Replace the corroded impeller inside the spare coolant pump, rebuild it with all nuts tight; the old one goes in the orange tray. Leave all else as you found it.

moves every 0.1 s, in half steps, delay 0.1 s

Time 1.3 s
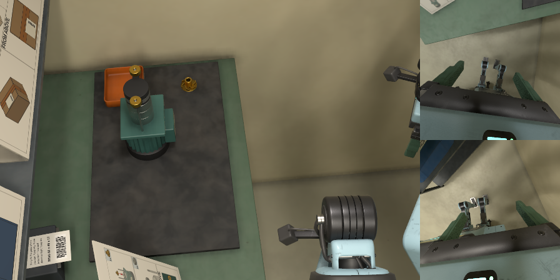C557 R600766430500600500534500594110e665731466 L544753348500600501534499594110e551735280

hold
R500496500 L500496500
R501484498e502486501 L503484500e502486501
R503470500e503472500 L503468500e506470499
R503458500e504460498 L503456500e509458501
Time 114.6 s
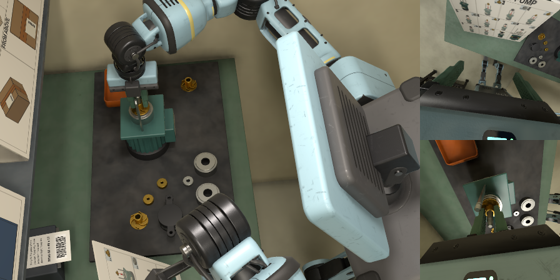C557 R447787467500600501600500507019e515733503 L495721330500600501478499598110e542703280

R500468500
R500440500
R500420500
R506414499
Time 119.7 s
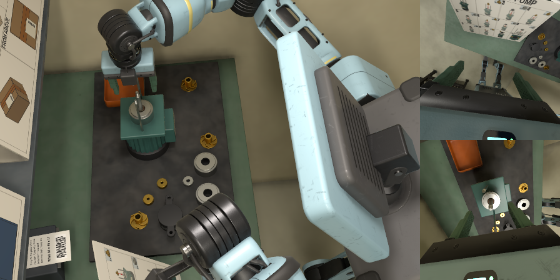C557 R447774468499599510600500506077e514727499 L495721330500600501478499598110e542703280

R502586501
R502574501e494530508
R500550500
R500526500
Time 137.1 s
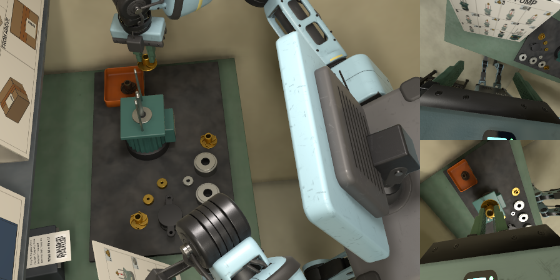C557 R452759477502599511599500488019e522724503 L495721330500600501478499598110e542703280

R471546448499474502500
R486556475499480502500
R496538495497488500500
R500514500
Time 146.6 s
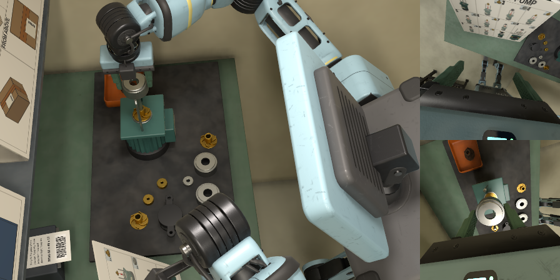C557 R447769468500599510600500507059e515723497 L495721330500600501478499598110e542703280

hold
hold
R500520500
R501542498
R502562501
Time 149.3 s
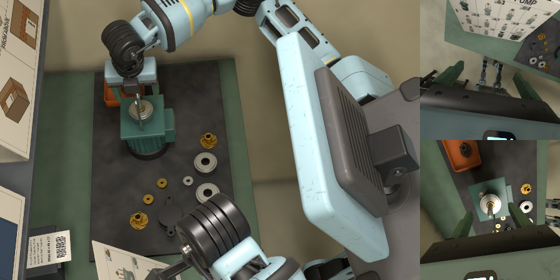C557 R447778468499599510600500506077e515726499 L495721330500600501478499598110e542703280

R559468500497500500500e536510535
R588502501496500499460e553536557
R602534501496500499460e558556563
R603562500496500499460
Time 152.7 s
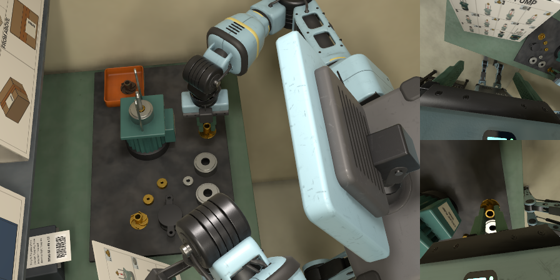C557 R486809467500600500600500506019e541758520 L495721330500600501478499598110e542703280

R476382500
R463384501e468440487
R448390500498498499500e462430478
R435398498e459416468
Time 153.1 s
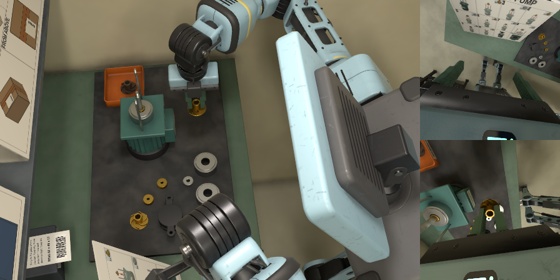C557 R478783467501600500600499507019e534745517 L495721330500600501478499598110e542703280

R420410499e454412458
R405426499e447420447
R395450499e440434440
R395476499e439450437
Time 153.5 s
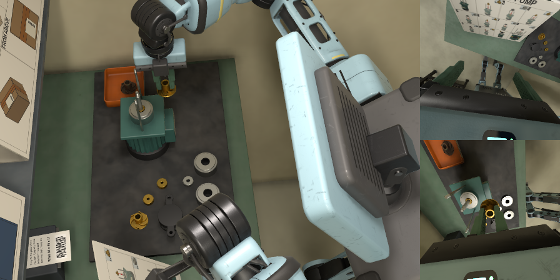C557 R461768467501600499600499507019e526731510 L495721330500600501478499598110e542703280

R421504500e454478455
R450520501
R478520504
hold
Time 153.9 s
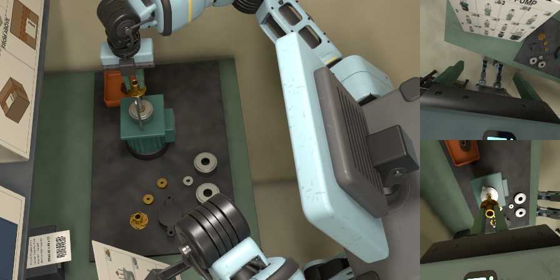C557 R446769467501600500600499507019e515725499 L495721330500600501478499598110e542703280

hold
hold
hold
R501508498
R501518498
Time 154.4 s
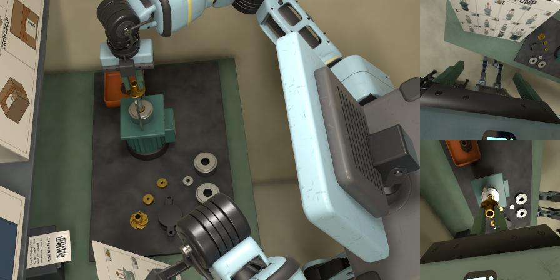C557 R446769467500600500600500507019e516725499 L495721330500600501478499598110e542703280

R502526501
R502532501
R500546500
R500556500
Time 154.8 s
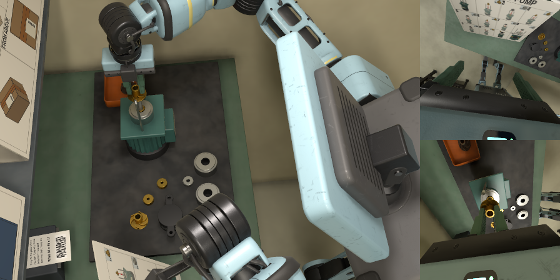C557 R447774467500600500600500507019e516727500 L495721330500600501478499598110e542703280

R500548500
R500534500
R501524498
R501518498
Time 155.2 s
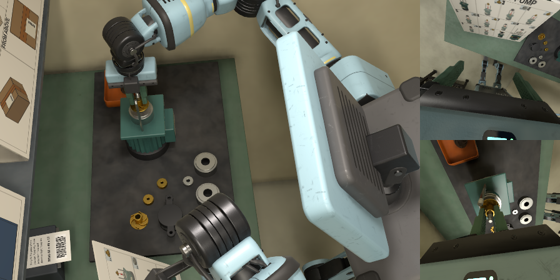C557 R447785467500600500600500507019e515730502 L495721330500600501478499598110e542703280

R500510500
hold
hold
R500500500500500500516
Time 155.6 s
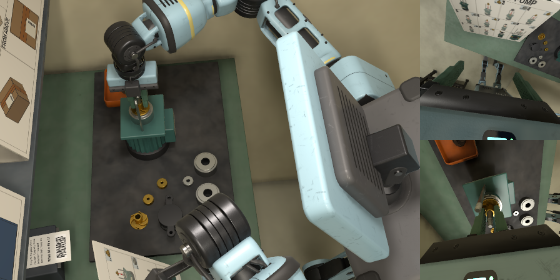C557 R447787467500600500600500507019e515731502 L495721330500600501478499598110e542703280

hold
hold
hold
R500498500
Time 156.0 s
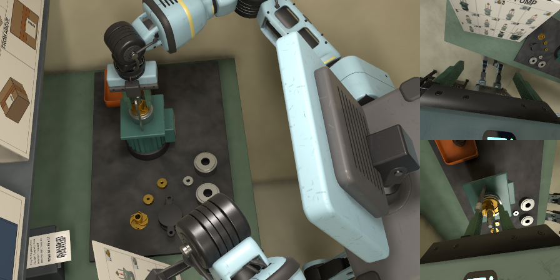C557 R447787467500600500600500507035e515731502 L495721330500600501478499598110e542703280

R498482499
R498458499
R500428500e502484494
R505410496502500501500
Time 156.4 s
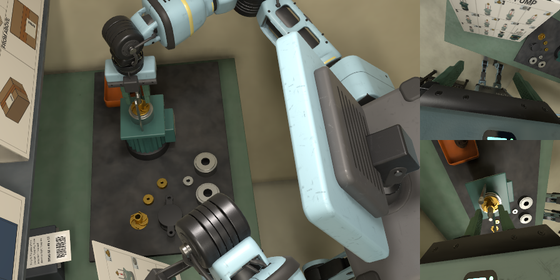C557 R447778467500600500600500507035e516728501 L495721330500600501478499598110e542703280

R526414487503500500500
R550428474504500501540
R578464460504500501540
R596498451504500501540
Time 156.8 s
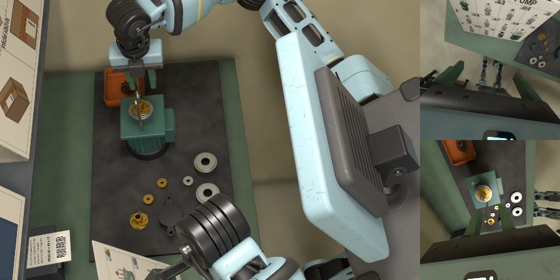C557 R454764463499600502600501507043e518724501 L495721330500600501478499598110e542703280

R598538452504500498526
R590568456504500498500
R575592463
R561604470503500500500e500542517
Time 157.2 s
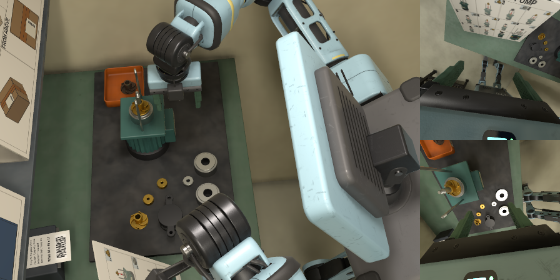C557 R476776452499600506600501507077e525728508 L495721330500600501478499598110e542703280

R546614476504500498500
R536620481503500500500
R524620487503500500500
R516616494503500500500
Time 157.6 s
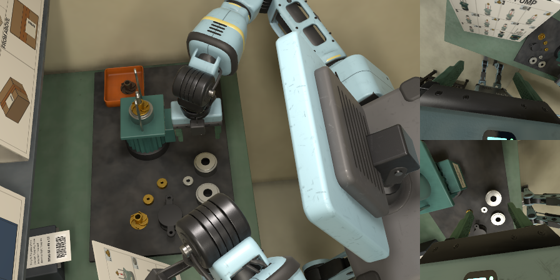C557 R483798448499600509600500507077e524734509 L495721330500600501478499598110e542703280

R510596497
R504572498502500501500
R500538500
hold
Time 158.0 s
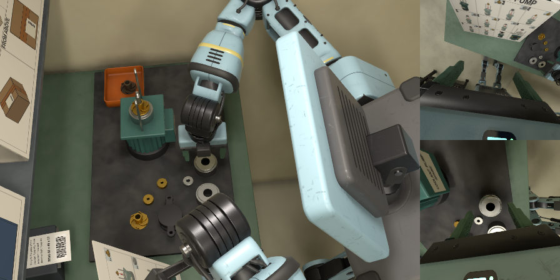C557 R485817448499599511600500507077e519737507 L495721330500600501478499598110e542703280

hold
hold
hold
R502524501e494516498
R502546501
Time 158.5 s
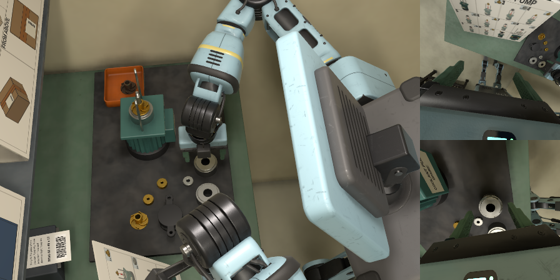C557 R485818448499599511600500507077e518738507 L495721330500600501478499598110e542703280

R502548501
R500536500
R500520500
R500506500500500500473
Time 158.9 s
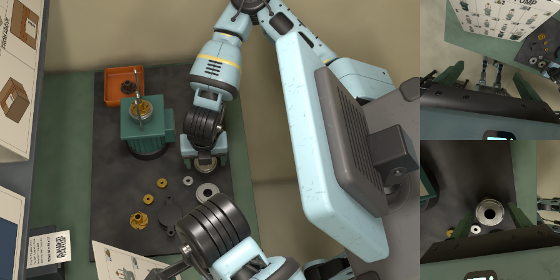C557 R485827448499599511600500507077e515741505 L495721330500600501478499598110e542703280

hold
hold
hold
hold
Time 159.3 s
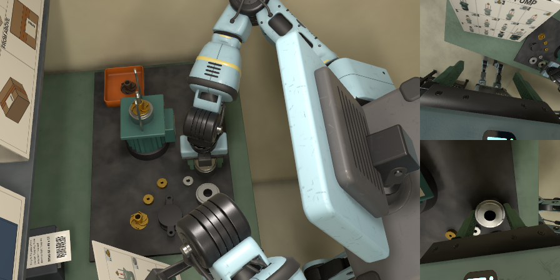C557 R485828448499599511600500507059e515741505 L495721330500600501478499598110e542703280

hold
R500486500
R500470500
R499444502
R496420502
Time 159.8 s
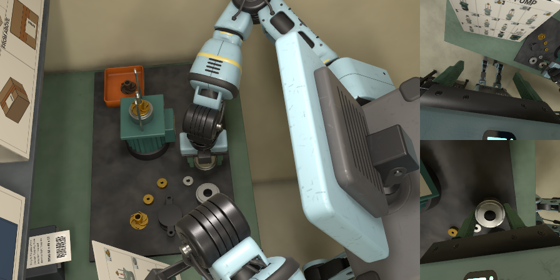C557 R485823448499599511600500507059e516740506 L495721330500600501478499598110e542703280

R489396505
R483382507
R474380513e519474504
R466384517e511474498
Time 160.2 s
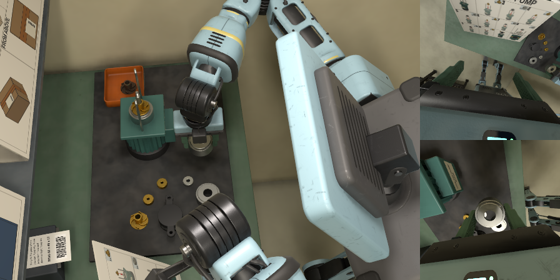C557 R482800449499599510600500507059e522735508 L495721330500600501478499598110e542703280

R456388520
R445388525
R436396531
R428408535
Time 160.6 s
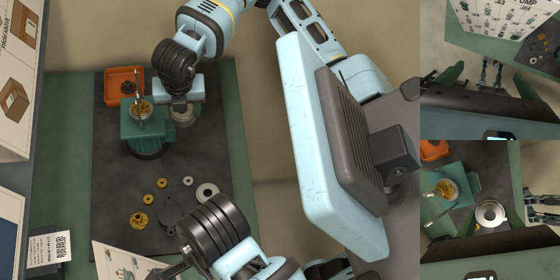C557 R472776454500599510600500507059e524728507 L495721330500600501478499598110e542703280

R418424543
R412444545
R418482543e468492470
R431518535e468510480
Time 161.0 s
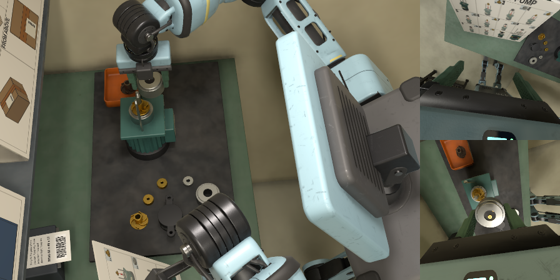C557 R455761464500600510600500506059e520720500 L495721330500600501478499598110e542703280

R457544523
R480554511
R495538504
hold
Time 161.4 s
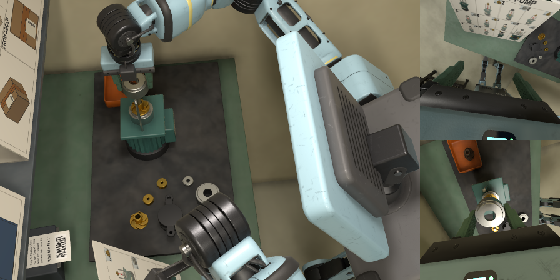C557 R447770468499599511600500507059e515723498 L495721330500600501478499598110e542703280

hold
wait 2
R500522500
R501546498
R502564501
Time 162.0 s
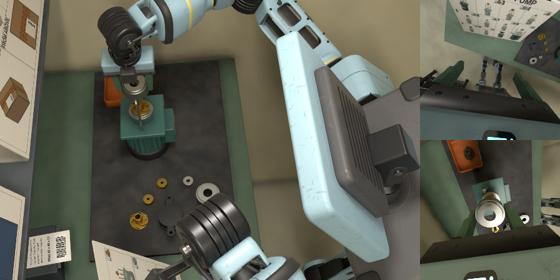C557 R447772468499599511600500507059e515724498 L495721330500600501478499598110e542703280

R502566501
R500554500
R501534498
R501524498
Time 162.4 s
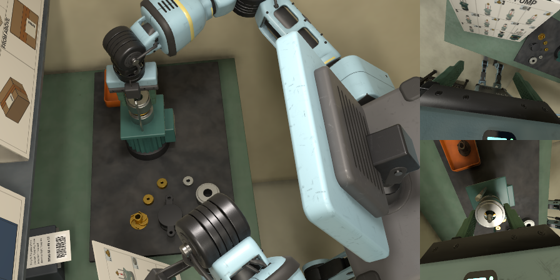C557 R447786468499599511600500507059e514728500 L495721330500600501478499598110e542703280

R500518500
R500510500
R500504500
hold
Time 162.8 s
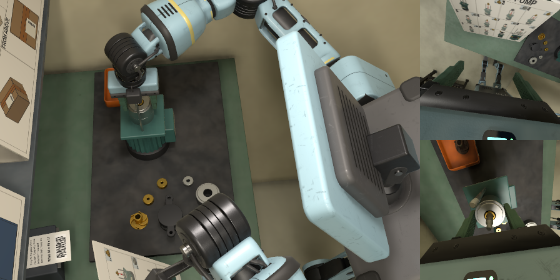C557 R447790468499599511600500507059e514729500 L495721330500600501478499598110e542703280

hold
R500504500500500500518
hold
hold
hold
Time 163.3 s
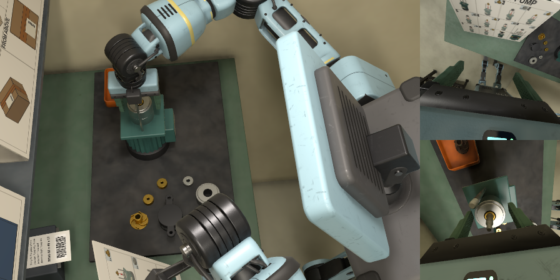C557 R447790468499599511600500507077e514729500 L495721330500600501478499598110e542703280

R500488500
R500470500
R500444500e504488498
R500416500498500499500e505480493
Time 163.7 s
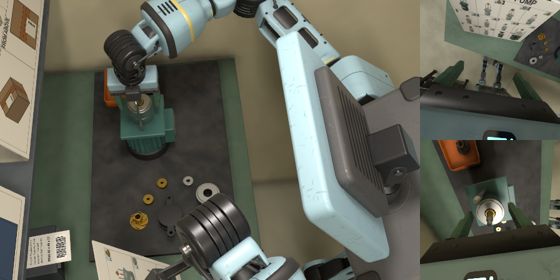C557 R447784468499599511600500507077e514728500 L495721330500600501478499598110e542703280

R499402492
R499406474498500499500
R498428444497500500500
R495460411497500500500
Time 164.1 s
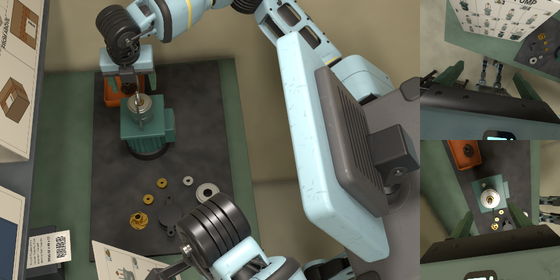C557 R447766464500600509600500506077e514722496 L495721330500600501478499598110e542703280

R494496391497500498460
R493528385496500499460e461490445
R495550389496500499462e460504449
R497566397496500499500e459512451
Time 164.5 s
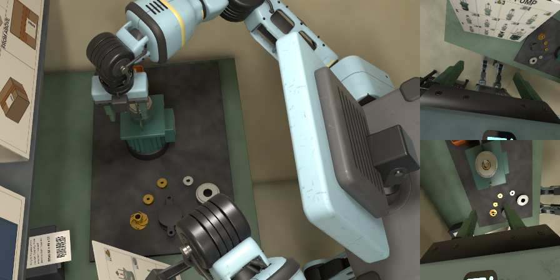C557 R445768438500600507600499507045e505717482 L495721330500600501478499598110e542703280

R497578404494500501500e460516452
R495588413494500501500e462524456
R497598424e459544464
R498606437496500499500e459556471
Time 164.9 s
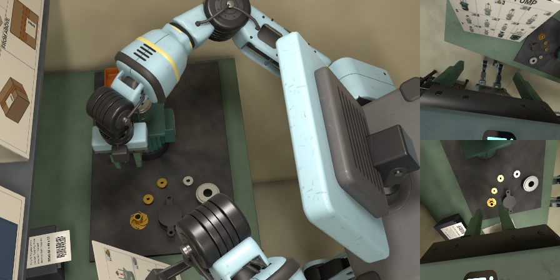C557 R444787419500600504600500507035e496723472 L495721330500600501478499598110e542703280

R499614450494500501500e463564479
R498614464494500501500e469572488
R501604478e477562491
R500584490497500500500e488542496
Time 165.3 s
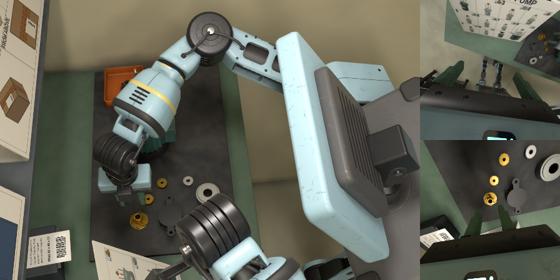C557 R444811410501600501600499507035e489737468 L495721330500600501478499598110e542703280

R500552497
R500524500497500500500
hold
hold
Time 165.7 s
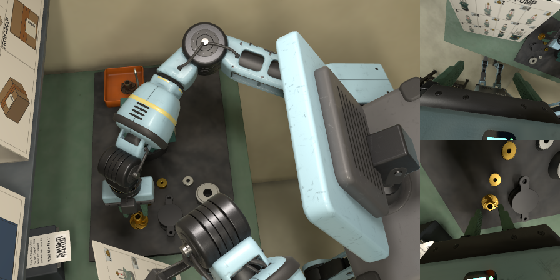C557 R444818410500600500600500507035e489740468 L495721330500600501478499598110e542703280

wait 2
R500518503
R502536504
R500540503
R500530500
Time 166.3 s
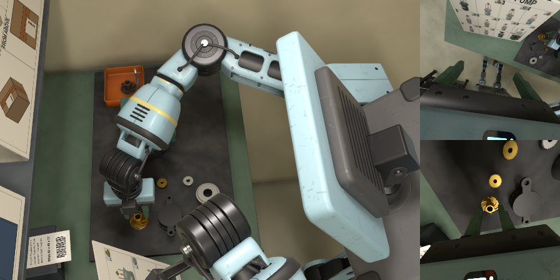C557 R444823410500600500600500507035e488742468 L495721330500600501478499598110e542703280

R500516500
R501504498500500500474
hold
R500500500
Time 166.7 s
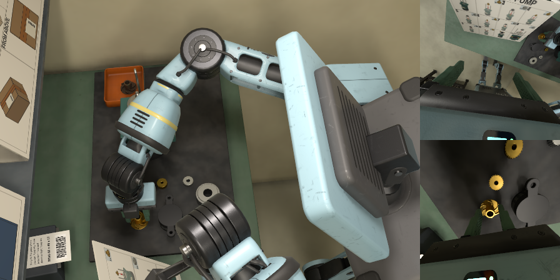C557 R444826410500600500600500507023e488743467 L495721330500600501478499598110e542703280

hold
hold
hold
R500488500
R500470500
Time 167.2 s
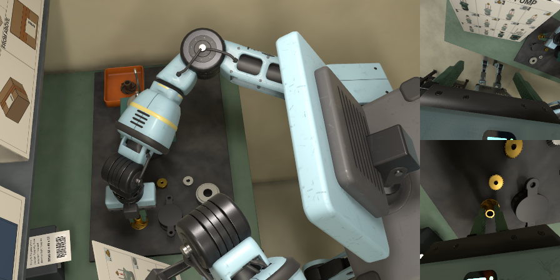C557 R444825410500600500600500507019e488743467 L495721330500600501478499598110e542703280

R499442502
R499420504e511470513
R500400507e516462516
R500386514e520454517
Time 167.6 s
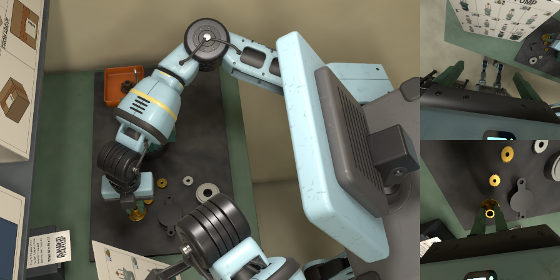C557 R444808411500600500600500507019e490736470 L495721330500600501478499598110e542703280

R501380526e524454522
R501382537
R501386547
R501396557
